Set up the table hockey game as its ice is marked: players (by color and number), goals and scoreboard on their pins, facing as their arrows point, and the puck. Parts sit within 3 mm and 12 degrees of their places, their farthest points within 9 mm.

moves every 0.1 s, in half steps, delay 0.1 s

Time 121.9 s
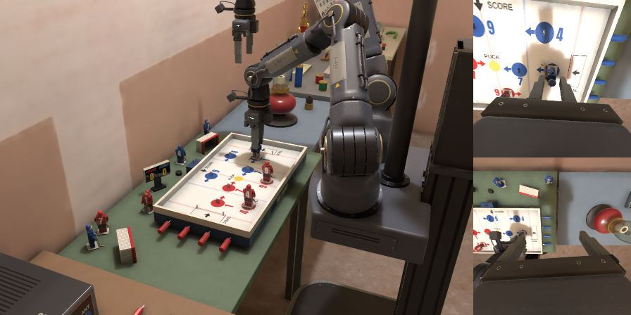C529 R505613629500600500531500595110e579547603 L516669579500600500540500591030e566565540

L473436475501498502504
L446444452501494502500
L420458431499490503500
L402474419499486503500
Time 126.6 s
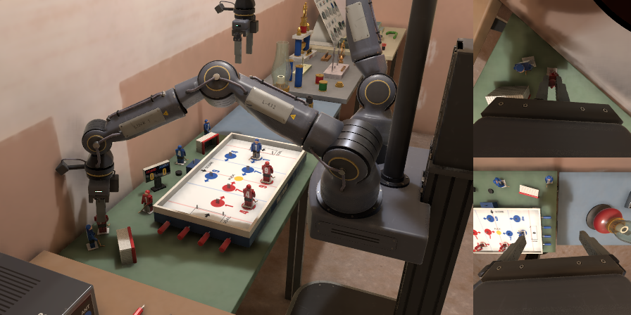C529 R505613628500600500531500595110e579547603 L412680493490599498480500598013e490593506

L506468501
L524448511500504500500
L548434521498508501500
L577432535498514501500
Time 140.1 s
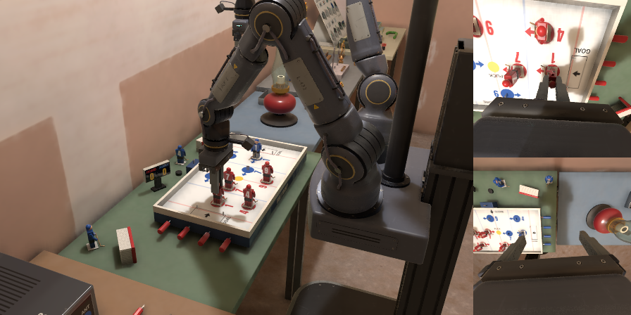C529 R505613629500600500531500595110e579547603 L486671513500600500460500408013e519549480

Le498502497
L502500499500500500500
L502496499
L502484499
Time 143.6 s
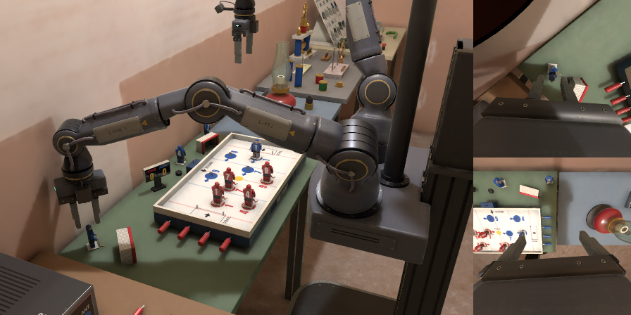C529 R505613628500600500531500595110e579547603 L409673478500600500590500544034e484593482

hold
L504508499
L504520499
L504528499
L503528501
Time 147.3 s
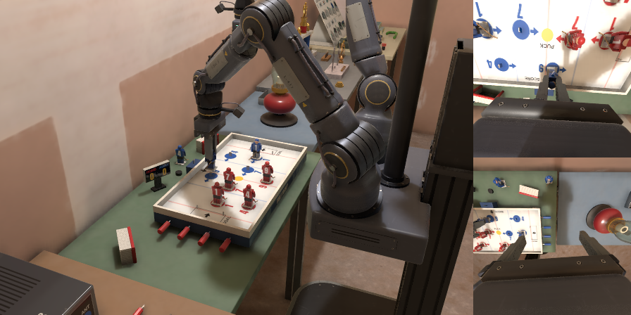C529 R505613629500600500531500595110e579547603 L480665550500600500460500408013e516556500

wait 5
L501498497
hold
L501500497
hold
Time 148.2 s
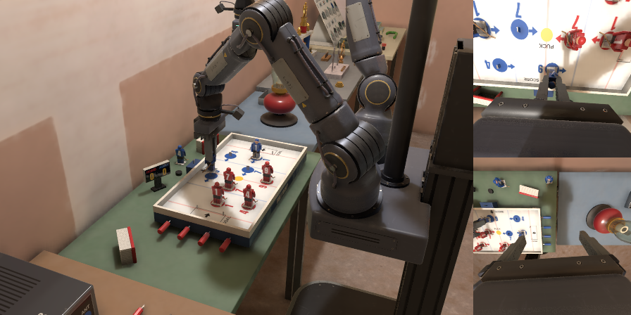C529 R505613629500600500531500595110e579547603 L480666550500600500460500409013e515556501

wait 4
L499498498
L499500498
L501506497
L502512499
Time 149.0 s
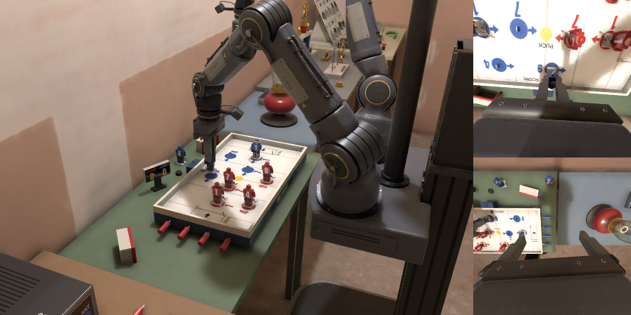C529 R505613629500600500531500595110e579547603 L480666550500600500460500409013e515557501

L502520499
L501524497
L501524497
hold
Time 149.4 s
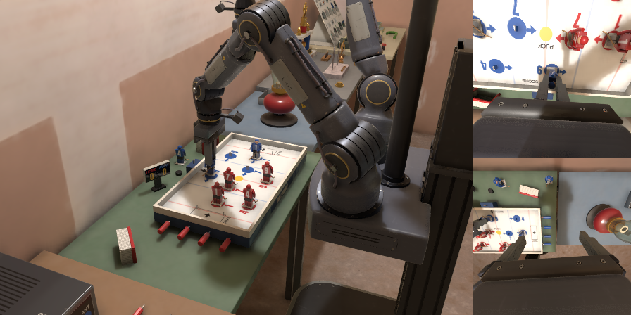C529 R505613628500600500531500595110e579547603 L480669550500600500460500408013e514558502

hold
hold
L501512497
L501518497
L501518497
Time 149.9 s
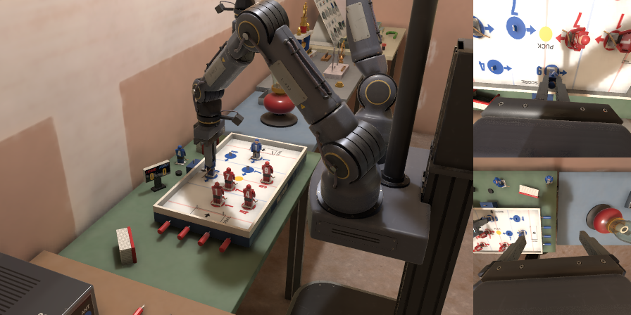C529 R505613629500600500531500595110e579547603 L480670550500600500460500409013e513559502

L501514497
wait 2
L501508497
L501502497500500500517
L501500497
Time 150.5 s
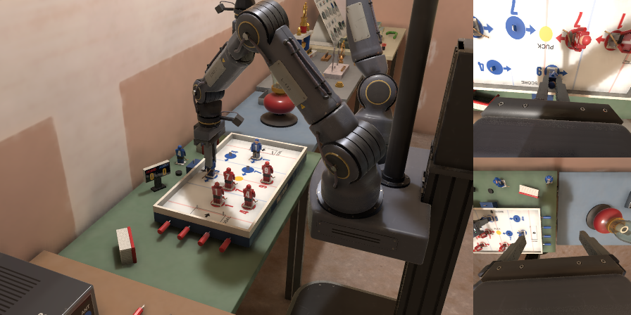C529 R505613629500600500531500595110e579547603 L480671550500600500460500408013e513559503

hold
hold
hold
hold
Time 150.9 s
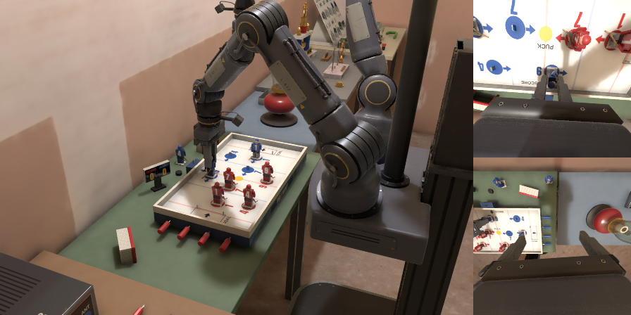C529 R505613629500600500531500595110e579547603 L480671550500600500460500408028e513559502

R501500497500500500460 L502496499
R493504490500500500460 L502484499
R479512480501500502460 L501468497500498500500
R459528465 L493448486500492500500
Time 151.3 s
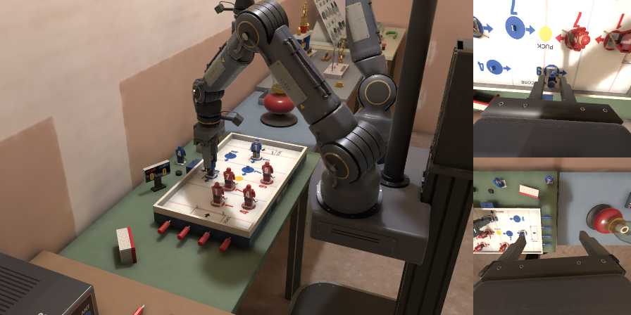C529 R504613628500600500531500595110e578547603 L480670549500600500460500408030e513558502

R442544450501498502460 L486434471500482500500
R427558438501498504460 L472434447500456500500
R420566433501500504460 L464444428500428500500e524472464
R417570430502500506500 L461458423500410500500e523478473
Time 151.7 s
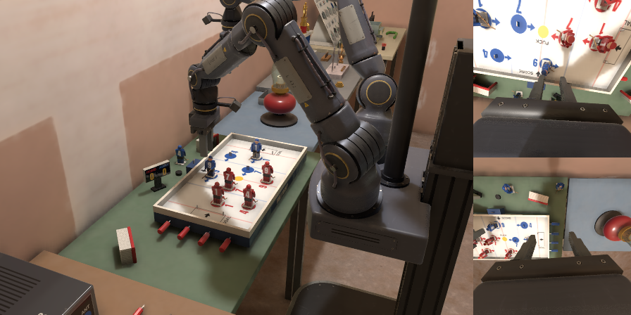C529 R493622619499600501531500595060e569550602 L476658544500600500475500403030e517553495

R418570432502500506500 L464468432500406500500e517486482
R418572432502500506500 L464472432500402500500e512490485
R420574433502500506500 L464476432500402500500e509492489
R422578437503500508500 L464480432500404500500e506496494
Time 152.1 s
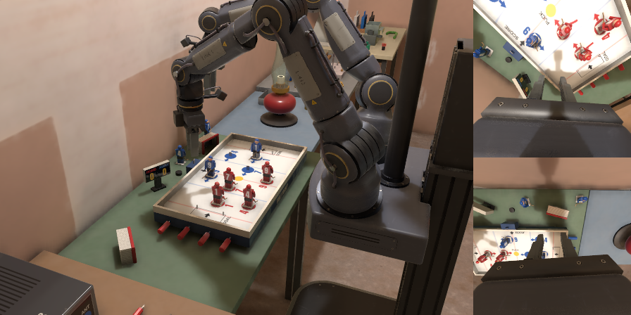C529 R475637604496600502531500595034e553558597 L468650529500600500542500409030e522549489

R427580441503500508500 L467480436500406500500
R436586447502500506500 L466480434500404500500
R443590454501498504500 L466482431500402500500
R460582469501498504500 L466484431499402498500
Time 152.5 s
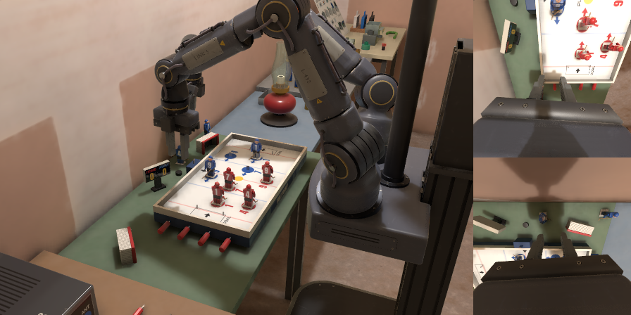C529 R459655591492600503531500595034e538570590 L460646514500600501591501459030e523548487

R479570483 L464482432497402499500
R493550493 L464484432498402501500e487510513
R500528500 L466488434500406500500e484512516
R501514502 L466488434500404500500
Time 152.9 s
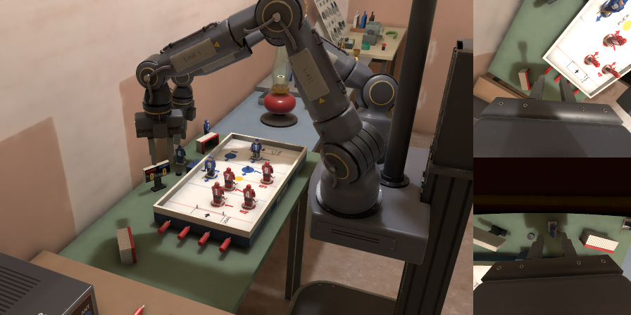C529 R452671586490599503530500595034e530580587 L452643500500600500595500530030e522549488

L463490431500402500500
R503500501 L461496427500404500500
L459504421500410500500
L463518431498434501500
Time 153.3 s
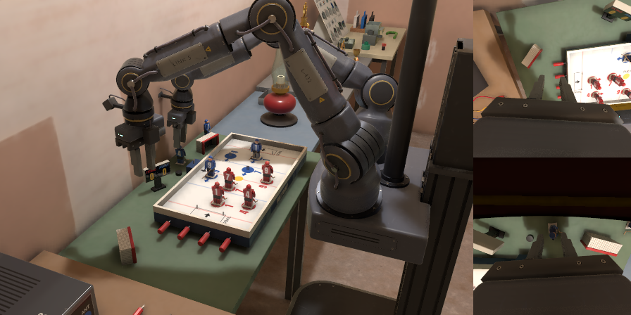C529 R452673587490599503530500595034e530581587 L444641485500600500552500586030e516552489

L471528442498458501500
L483528468500480500500
L496522486
L502512499
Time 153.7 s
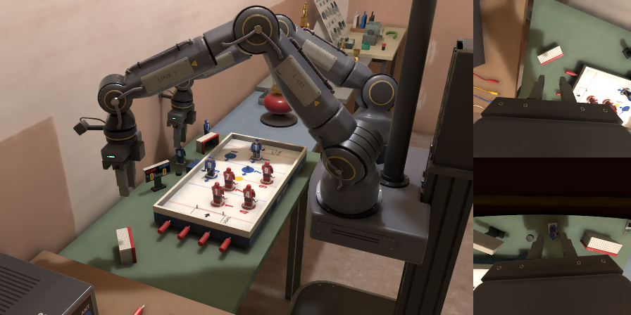C529 R452673587490599503530500595034e530581587 L437646472500600500519500598030e508558488

hold
hold
hold
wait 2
L504496502e499502510
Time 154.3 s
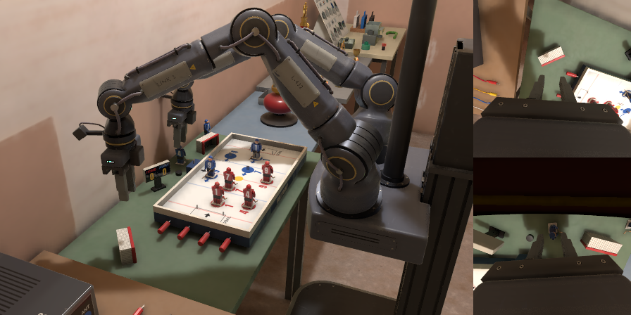C529 R452673587490599503530500595034e530581587 L437648472500600500519500598030e508559488

hold
hold
hold
R503510501500502500500
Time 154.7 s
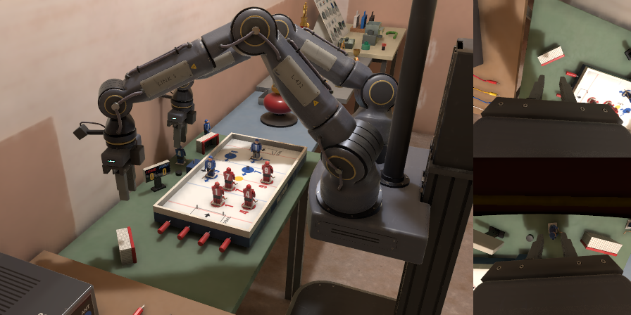C529 R452673587490599503530500595034e530581587 L437648472500600500519500598030e508559489

R504520502
R504528502
R502528503
R503522501
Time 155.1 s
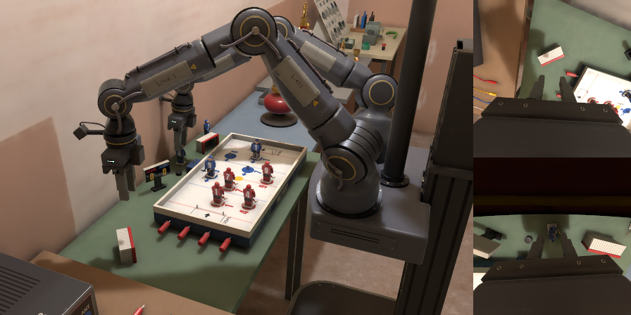C529 R453676587490599503531500595034e529582587 L437648472500600500519500598030e508559489

R503512501500500500466
hold
hold
hold
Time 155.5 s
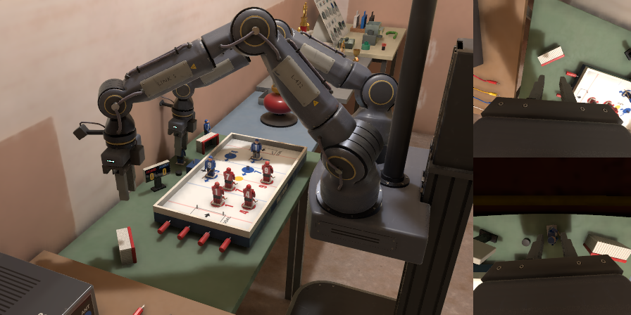C529 R453680587490599503531500595034e528584587 L437648472500600500519500598030e508559489

hold
hold
hold
hold
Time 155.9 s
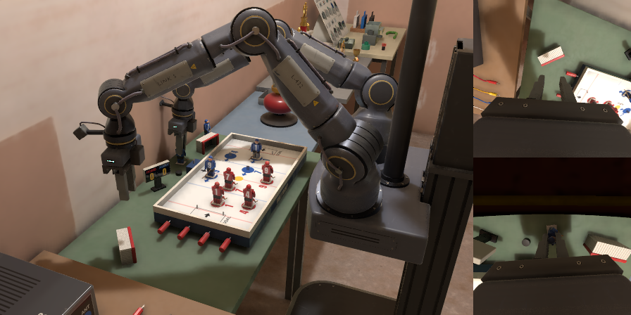C529 R453680587490599503531500595013e528584587 L437648472500600500519500598030e508559489

hold
R503484501
R504468499500494500500
R515452497500468500500
R528446496500440500500
